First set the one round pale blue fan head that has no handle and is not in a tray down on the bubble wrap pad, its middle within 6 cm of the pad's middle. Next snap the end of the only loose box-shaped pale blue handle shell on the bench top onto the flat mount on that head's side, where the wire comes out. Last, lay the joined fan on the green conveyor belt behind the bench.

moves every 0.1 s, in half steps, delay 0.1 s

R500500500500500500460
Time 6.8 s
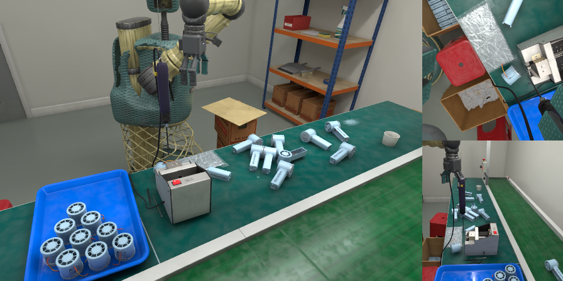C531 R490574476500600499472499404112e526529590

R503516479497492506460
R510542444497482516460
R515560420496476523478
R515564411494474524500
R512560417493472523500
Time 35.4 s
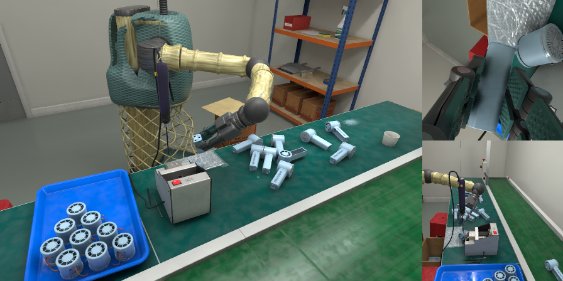C531 R499631466425565512525546415028e559593577

R514506491522476482500
R514506491522476482500
R514506491520476480500
R514504491520476480500
R512504489522476482500
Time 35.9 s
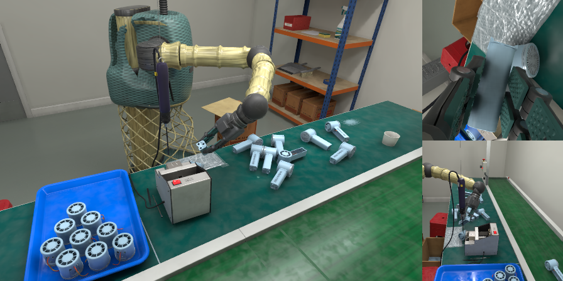C531 R502633464434575510552554434028e559581575

R514506491522476482500
R514506491520476480500
R514506491520476480500
R512508489522476482500
R514512491522476482500
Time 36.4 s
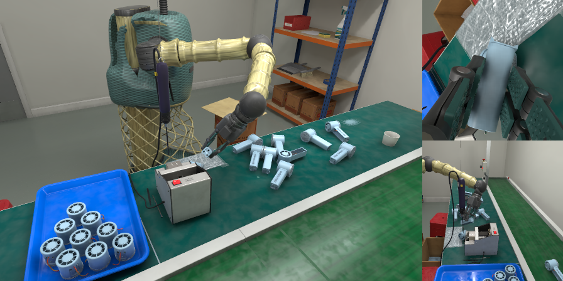C531 R506635461445583512573554459028e557568570

R514514491520476480500
R512514489520476480500
R511516491522478482500
R512518489523476480500
R512518489522476479500
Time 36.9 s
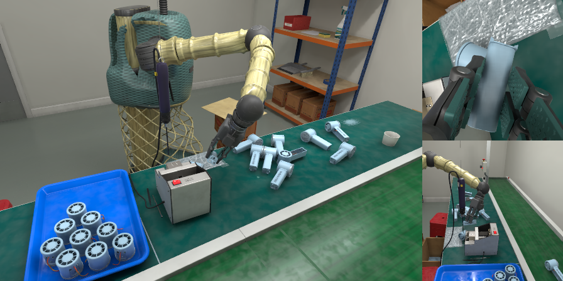C531 R509639458456588519588546488028e553558561

R511516491520478480500
R512516489522476482500
R512516489522476482500
R512518489520476480500
R512516489520476480500
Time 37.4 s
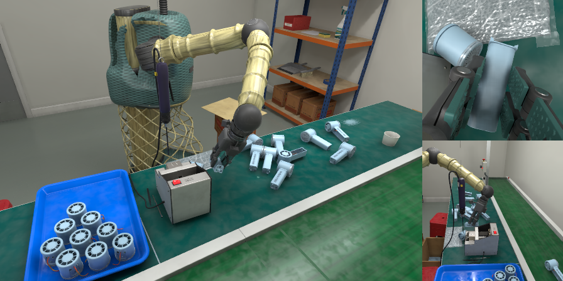C531 R513644455466590529594530517028e548550549

R511516491522476482500
R512518492522478482500
R511518491519480482500
R508518491516482485500
R507522495512486489500
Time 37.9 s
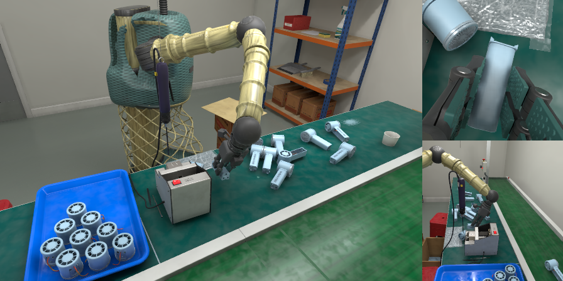C531 R516649452474588540591508541028e541546536

R503528497507492493500
R503530500
R500526500
R499518501
R499512501500500500516
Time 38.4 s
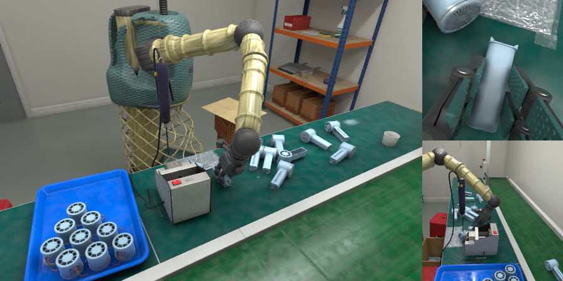C531 R517656451476587544588500548028e539549530

hold
hold
hold
hold
R501500501
hold
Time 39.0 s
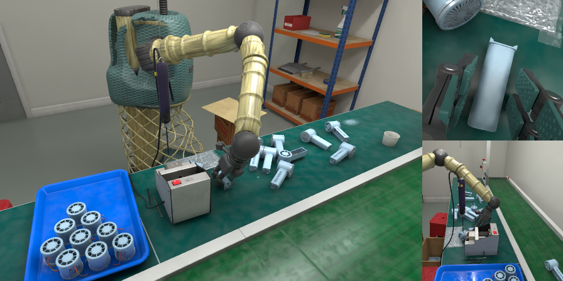C531 R517658451476587544588500548044e539550530

hold
R499498501
hold
hold
hold
R500498503
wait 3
R504470490497502500503
R509446481496506499524
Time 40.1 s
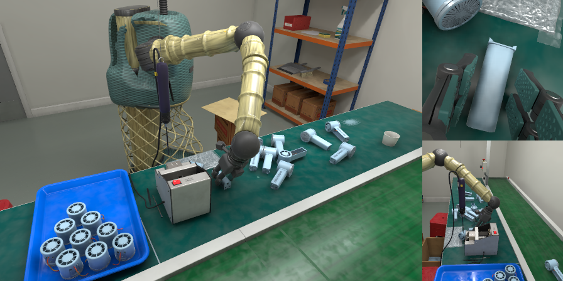C531 R517658451476587544588500548044e539550530

R504444490491514498500
R495462506487520499500
R487476518483524498500
R481480524481528497500
R472478526481530497500
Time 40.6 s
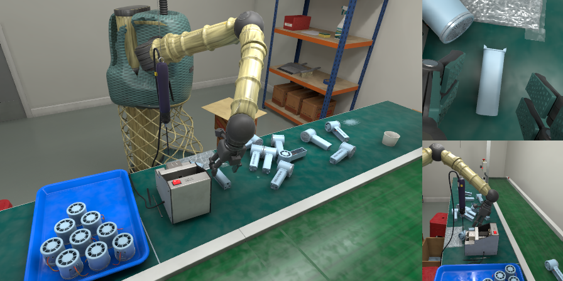C531 R516647451484592537595503532068e539542535

R460476523481530497500
R449474521481530497500
R441474517482530500500
R440482516482528500500
R441492517481528497500
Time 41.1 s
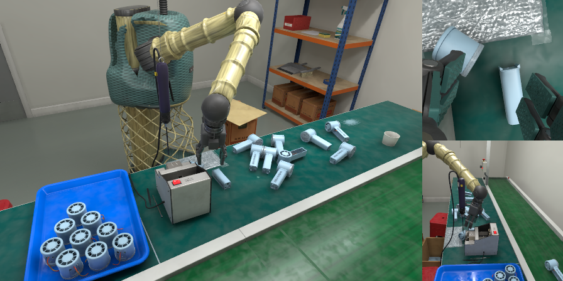C531 R503641456496597523600503503068e539533544

R450502517483528498500
R457508515484524499500
R471508512489518501500
R481506510493512499500
R492502503
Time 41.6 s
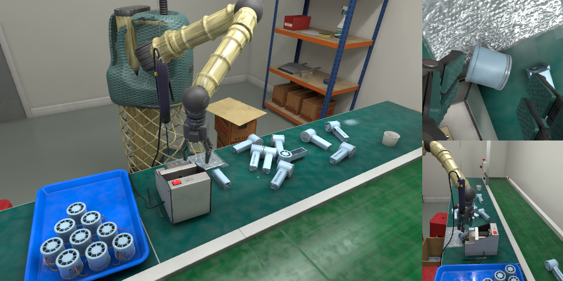C531 R492642460502600509598500482068e539529549

R496500502
hold
hold
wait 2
R503518503499502510497
R503538505497502519500
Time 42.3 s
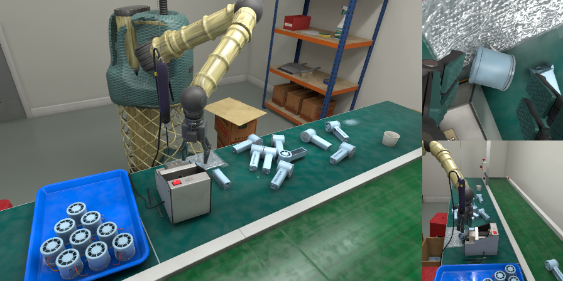C531 R491642460501600508598500480068e539529549

R505546507498500517500
R500540506499500510500
R495534503
R496532504499500501500
R497524503
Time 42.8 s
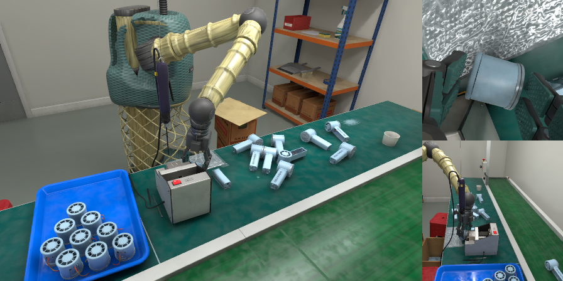C531 R491653461491599507597511480065e545540551

R499514501
hold
hold
R499500501500500500477
hold
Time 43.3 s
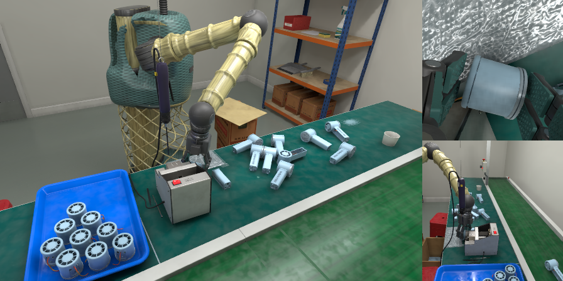C531 R491656462490599507597511480065e546542551

R500500500
hold
hold
hold
R501484511497494497500
R503472521491488495500
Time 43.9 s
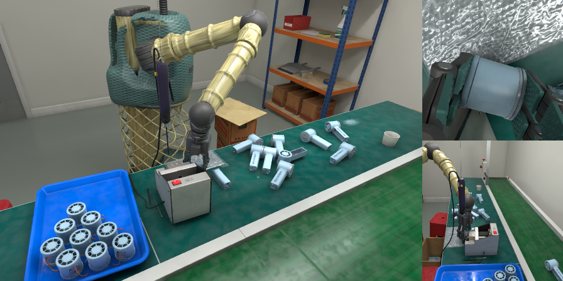C531 R491656462491599507597511480051e546543551

R503472524485480492500
R503484521482474490500
R501492517481472488500
R501494514481472488500
R501494517479470487500
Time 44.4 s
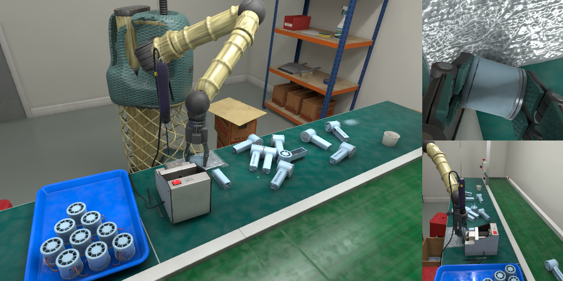C531 R491651467500600491600500501051e544532559

R501494517479470487500e484466509
R501496514479470487500e488476508
R502498513479468487500e490482502
R501498511479470487500e496494496
R499500510481470488500e502508491
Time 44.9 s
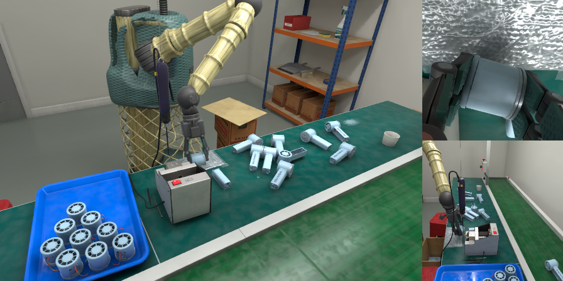C531 R492650471517595474595491530051e540523561

R500502508481470488500e506518487
R502502507479470487500
R502500510479468487500
R502500510479468487500
R500500508479470487500
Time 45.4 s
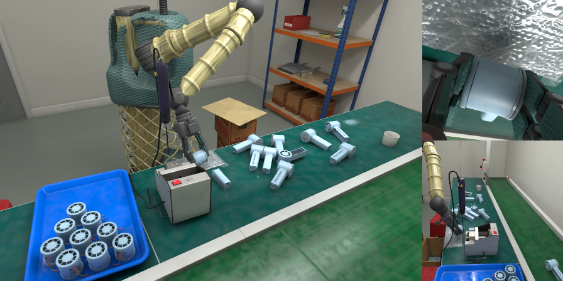C531 R492651473536587465581490557051e542528558

R500502508479470487500
R499502510481470485500
R502500510481470485500
R501502511479470487500
R501502511479470487500
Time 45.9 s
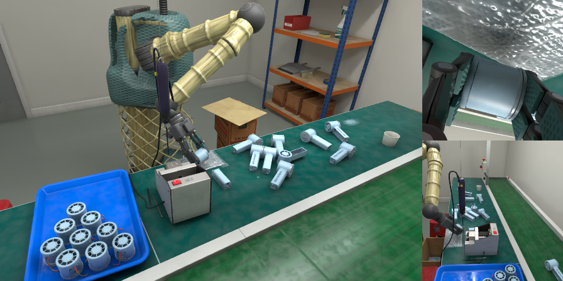C531 R493651476556574463561494579051e542536548

R500506508484474488500
R500510506487478491500
R499516504491486495500
R500520503496494496500
R500518503
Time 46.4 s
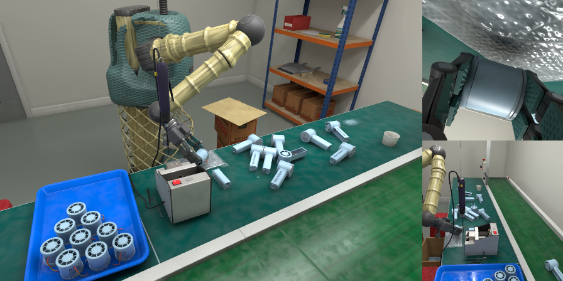C531 R493654477568565466544500590051e541545537

R499512501
hold
hold
hold
R500500500500500500510
R500500500500500500508
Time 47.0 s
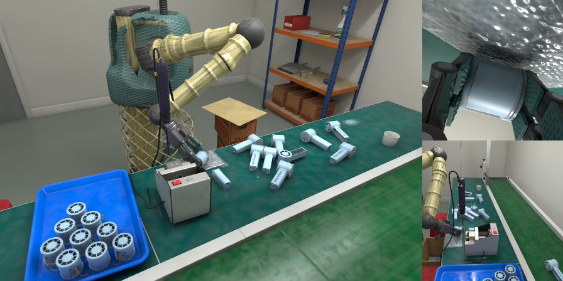C531 R493657477569564466544500590051e541548535

hold
hold
R501498501503500508500
R503498500511500521500
R504496501516500530500
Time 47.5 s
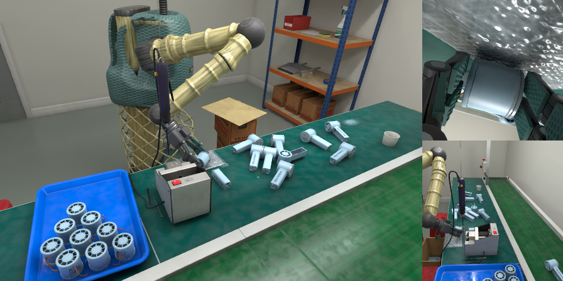C531 R493657477566568468544500590060e542548536

R504496501516500533500e524486575
R504496498516500533500
R504496498517500534500
R504496498516500536500
R503496500516500536500
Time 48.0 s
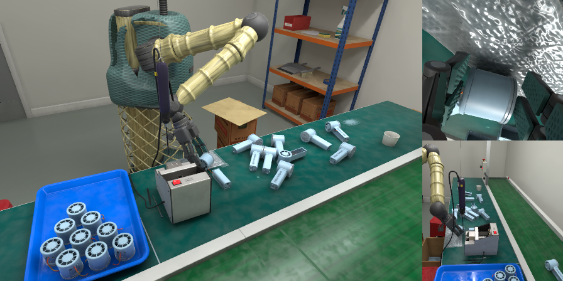C531 R494656477542588480544500590060e548545554

R503498500516500533500
R503498500516500533500
R503500500516500533500
R504498498516500533500
R503500500516500533500
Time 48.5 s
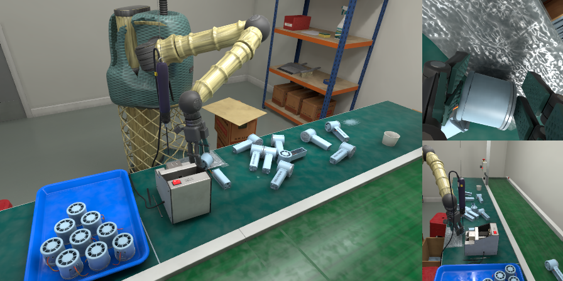C531 R494655477512599494544500590060e552549567

R503500500517500534500
R503498500516500536500
R503498500515500535500
R501500499516500533500
R501500499516502533500
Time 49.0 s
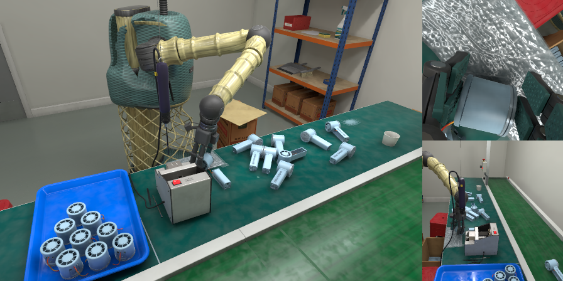C531 R495655477480598509544501590060e556560573

R501502499516500533500e510560504
R503502500516500533500
R503502500516500533500
R501502499517500532500
R501502499517500532500
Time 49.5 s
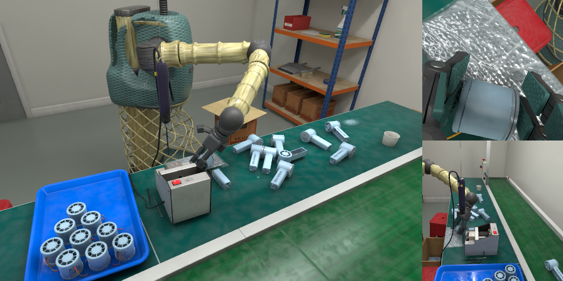C531 R496656476452584523544501590060e558575573

R503502500516500533500
R503500500514500529500
R500500500511500521500
R500500500506500511500
R500500500502500504500
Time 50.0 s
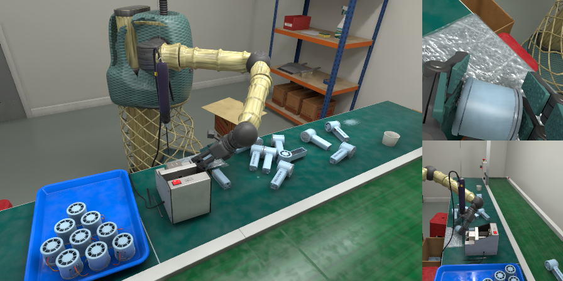C531 R496656476433567532544500590060e558587570

hold
hold
hold
R512500495505502510500
R525500490509502516500e496534483
R528504487508500518500
